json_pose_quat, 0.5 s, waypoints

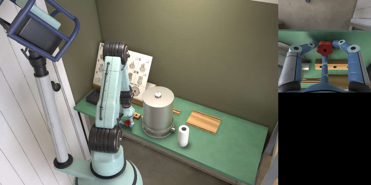R 367 77 27, 0 0 -100, 65 76 0, 45, tips 0 -30 147, 28 17 147, -25 15 146. Base. Camera -605 -400 1203, 70 28 -65, 33 -94 -5
{"arm": {"position": [0.367, 0.077, 0.027], "rotation": [0.002, -0.344, -0.939, -0.001], "gripper": 0.045, "thumb": [0.000, -0.030, 0.147], "index": [0.028, 0.017, 0.147], "middle": [-0.025, 0.015, 0.146]}, "base": [0.000, 0.000, 0.000]}

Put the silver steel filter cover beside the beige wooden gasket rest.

{"arm": {"position": [0.373, 0.059, 0.225], "rotation": [0.001, -0.568, -0.823, 0.000], "gripper": 0.063, "thumb": [0.000, -0.039, 0.147], "index": [0.034, 0.019, 0.147], "middle": [-0.034, 0.020, 0.146]}}
